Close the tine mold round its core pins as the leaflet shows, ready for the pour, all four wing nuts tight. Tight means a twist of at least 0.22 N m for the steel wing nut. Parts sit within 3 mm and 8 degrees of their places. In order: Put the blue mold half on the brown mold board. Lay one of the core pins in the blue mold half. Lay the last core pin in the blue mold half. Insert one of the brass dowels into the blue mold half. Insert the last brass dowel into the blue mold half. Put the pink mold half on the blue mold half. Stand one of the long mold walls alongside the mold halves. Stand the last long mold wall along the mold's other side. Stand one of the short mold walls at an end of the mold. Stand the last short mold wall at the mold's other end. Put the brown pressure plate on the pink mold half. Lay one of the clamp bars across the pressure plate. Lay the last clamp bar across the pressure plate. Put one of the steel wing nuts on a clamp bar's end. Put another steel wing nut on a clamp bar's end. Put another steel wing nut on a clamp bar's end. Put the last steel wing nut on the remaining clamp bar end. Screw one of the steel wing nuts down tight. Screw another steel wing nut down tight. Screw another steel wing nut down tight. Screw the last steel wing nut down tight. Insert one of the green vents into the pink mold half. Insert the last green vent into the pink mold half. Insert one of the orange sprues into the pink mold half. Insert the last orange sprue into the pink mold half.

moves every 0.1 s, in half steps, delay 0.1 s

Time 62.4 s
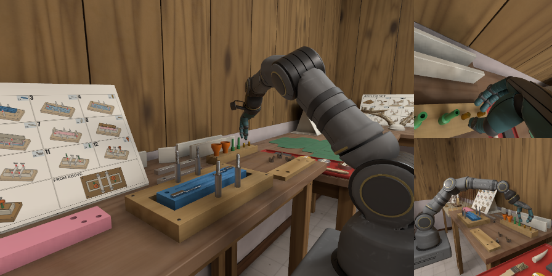C510 R539542486500600500495500600019t512524605i521555605m506555605e549490381

R498502500
hold
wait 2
R500514500
R500528500
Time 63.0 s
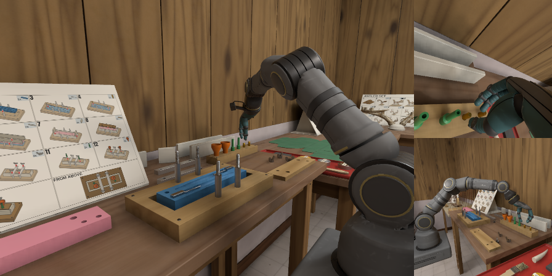C510 R539542486500600500495500600019t512524605i521555605m506555605e549490381

R498538500498500500500
R498538500
R500524500
R502512500
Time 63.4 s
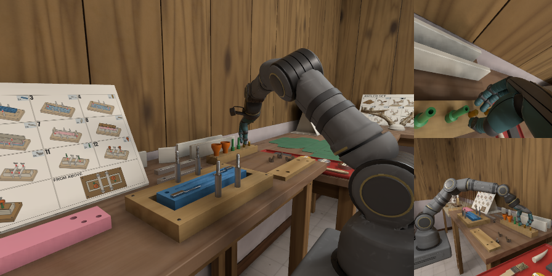C510 R539547486500600500495500600019t512524605i521555605m506555605e548491382

hold
hold
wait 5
Rt500506500i499495500m500495500
hold
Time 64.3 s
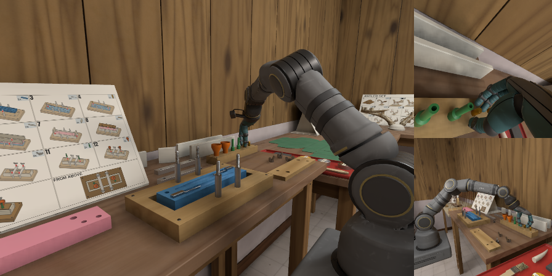C510 R539549486500600499495501600018t512524605i521555605m506555605e548492382

Rt500506500i500494500m500494500
Rt500505500i500494500m500494500
Rt500505500i500494500m500494500
Rt500505500i500494500m500494500
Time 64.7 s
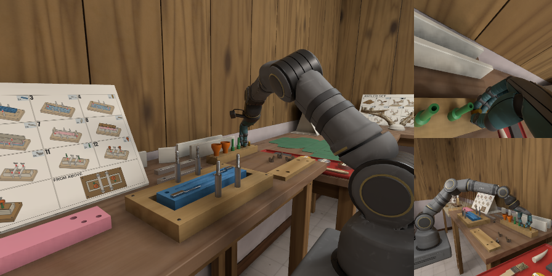C510 R539549486500600500495500600004t513530605i520548606m506548606e548492382

Rt500504499i499498499m500498499
Rt501508497i499497498m499497498
Rt501510496i499497498m499497497
Ri499496498
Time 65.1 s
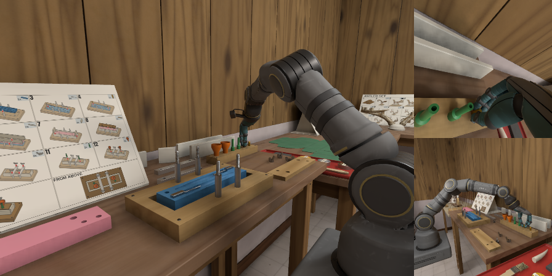C510 R539549486500600499495501600001t513532605i520546606m505546606e548492382

Rt501507497
Ri498494498
R500488500
R500470500
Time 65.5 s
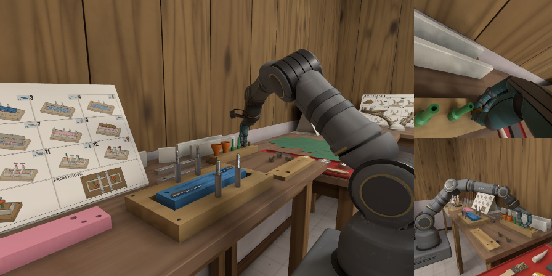C510 R539549486500600499495501600000t513533604i520547606m505545605e548492382

R500446496
R499430488
R494428463
R489440431
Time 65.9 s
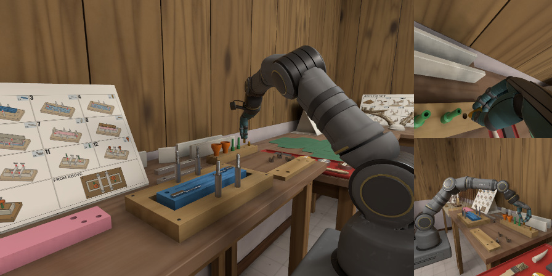C510 R539540484500600500495500600000t513533604i520547606m505545605e549490381

R484458398500502500500
R481474375
R478486367
R478492367
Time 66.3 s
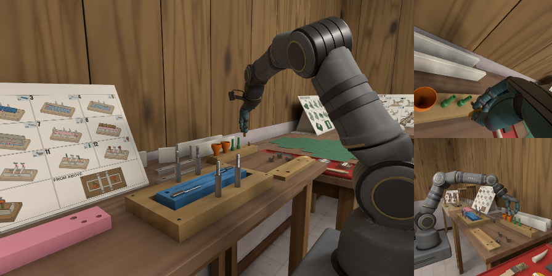C510 R536532467500600501496499600000t513533604i520547606m505545605e552480366

R477496375t500506498m500499499
R476502383496500500500e661476476
R475502391
R473496389
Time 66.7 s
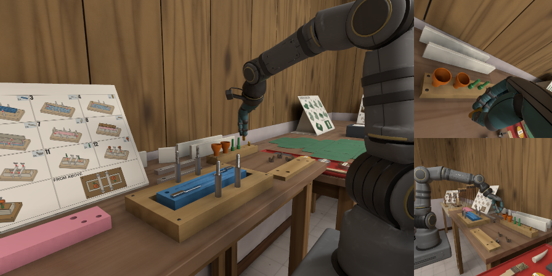C510 R532532445500600499496501600000t512533604i520547606m505545604e572473353

R470490378
R467496368
R470502364
R472516366500500498500e551514493
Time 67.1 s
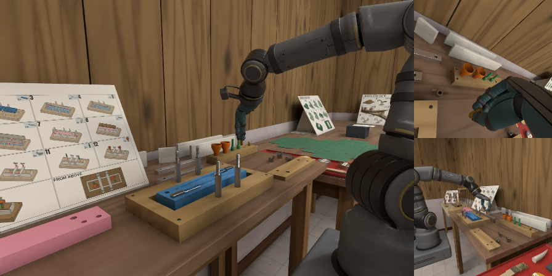C510 R527531424500600500496500600000t512533604i520547606m505546604e592474352

R475528375
R480540399
R487546434498500500500i499493497m500498500
R491540467
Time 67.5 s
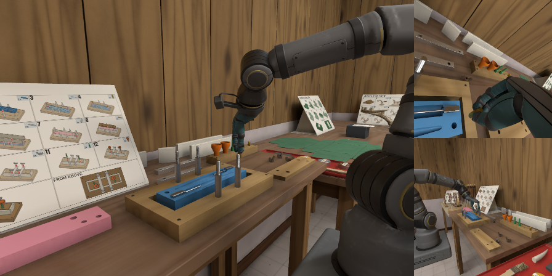C510 R523536403500600501496499600000t512533604i520547606m505546604e599476351

R495524487t502507498i499496498m500497499
hold
R500502500
hold
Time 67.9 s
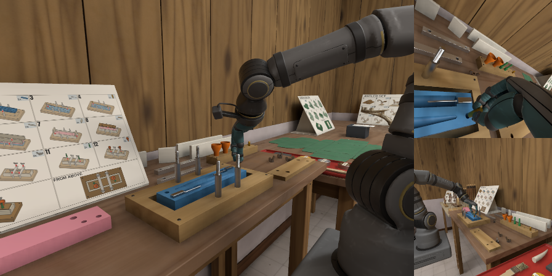C510 R522540400500600500496500600000t512534604i521547605m505545605e599476351

hold
R500500502502500498500
R500502502504500496500
R500504500509500495500
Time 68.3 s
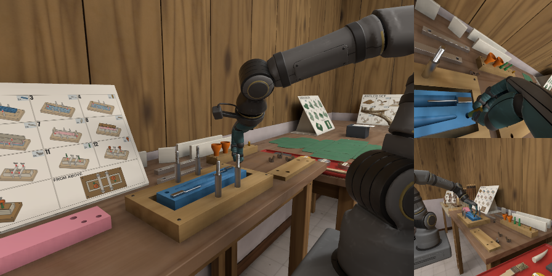C510 R522541400500600500496500600000t512534604i521547605m505545605e599476351

R500504500509500495500
R498506500508500497500
R500510502
R500512502
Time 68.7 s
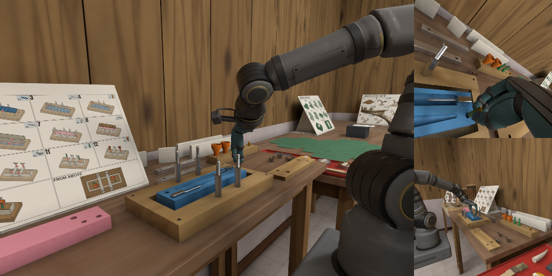C510 R522542400503600505496495600000t512534604i521547605m505545605e597476350

R500514502
R500514502
R500514502
R500514502
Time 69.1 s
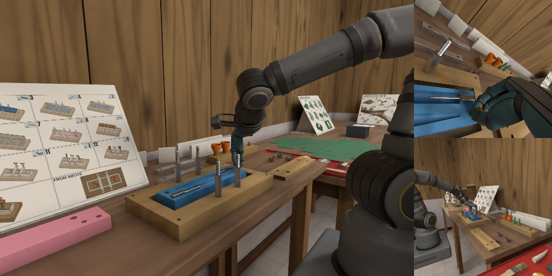C510 R522544401503600506496494600000t512534604i521547605m505545605e596475350

R500514502
R500510500
R500506500
hold
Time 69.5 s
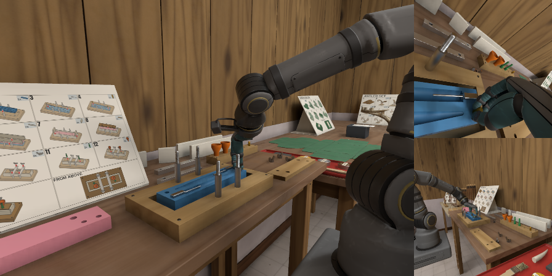C510 R522546400503600506496494600000t513534604i521547605m505545605e595475350

R500502502
hold
Rt501506498
Rt500503499i499498499m500499499
R500500502t500499500i500501500m500501500
R500498502
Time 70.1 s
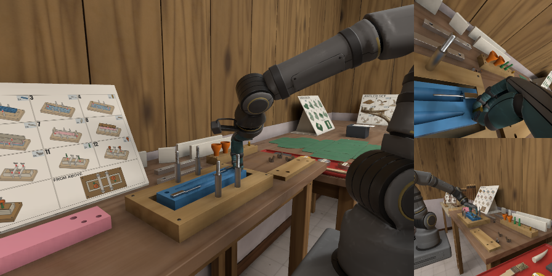C510 R522546400503600506496494600000t512534604i521548605m505546605e595475350

R500496502t500498500i500501500m500502500
R500482502t500498500i500502500m500502500
R500462502t500497500i500503500m500504500
R501440508t500493500i500507499m500508500
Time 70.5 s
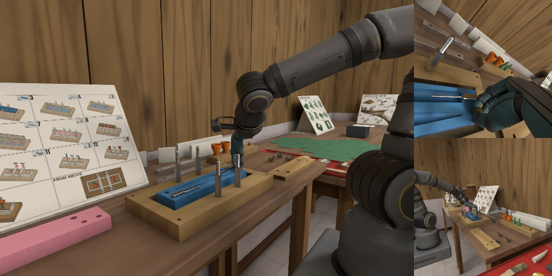C510 R522544401503600506496494600005t512531604i521550605m505548605e596475350

R502422518i499505500e517506506
R507422549e507502509
R513436588t500497500e491498509
R519458625498496500500e473492509
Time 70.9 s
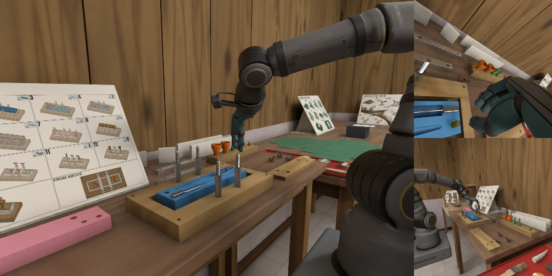C510 R523532405503600506496495600018t512525604i520555605m505555605e599476350

R523476647498492500500e457490512
R526490656498486500500e444488516
R530500658496482502500
R529504644498482502500
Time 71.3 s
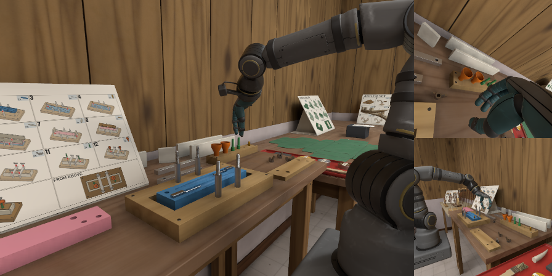C510 R527528430503600503490497599019t512524604i520556605m505555605e592474352

R528502619500484502500
R524498599502486502500e362500492
R521496591502486502500e359512506
R525502605502486502500e369530545
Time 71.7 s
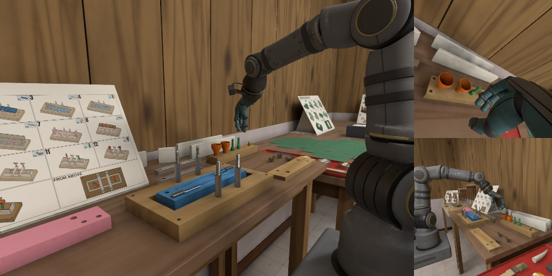C510 R531528449502600501481500598019t512524604i520556605m505555605e574473353

R531508624500484502500e402544588
R540514639500486504500e435558622
R549518646498488504500
R552530640
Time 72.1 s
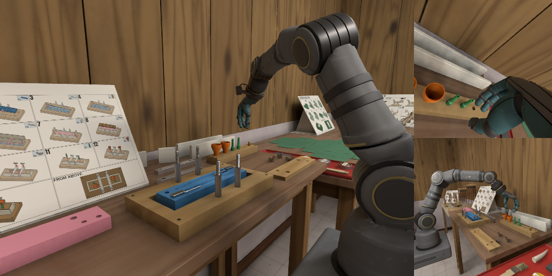C510 R537529471501600500473500596019t512524604i520556605m505555605e554479365

R549544626500496502500
R539558592
R523562555
R509550525
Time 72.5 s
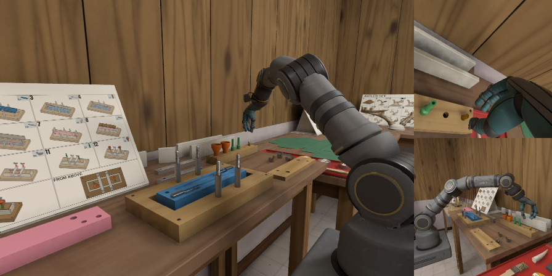C510 R545537491500600499470501595019t512524604i520556605m505555605e554493388

hold
R500510502
hold
hold
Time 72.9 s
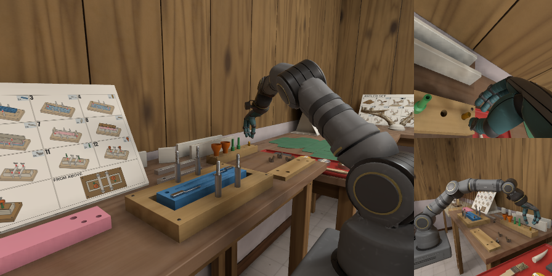C510 R546542493500600500470500595019t512524604i520556605m505555605e555496391

R498514500
R498528500500498500500
R498538500
R500538500
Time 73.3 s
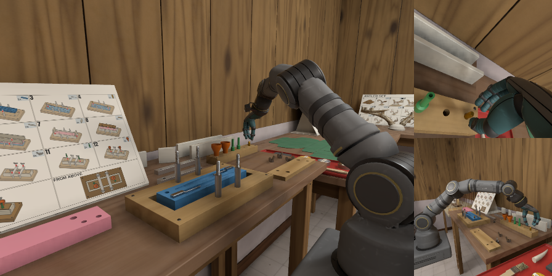C510 R545545493500600500470500595019t512524604i520556605m505555605e554496390

R500526500
hold
hold
hold
